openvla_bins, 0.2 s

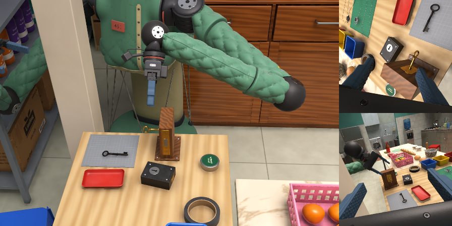R -462 -158 1265, 94 25 -22, -33 58 -74, 110. L -57 -33 1314, -7 100 -2, -2 2 100, 76. Camera 991, -3 -77 -64

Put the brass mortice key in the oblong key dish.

128 128 128 128 128 128 255 125 138 138 134 141 120 176
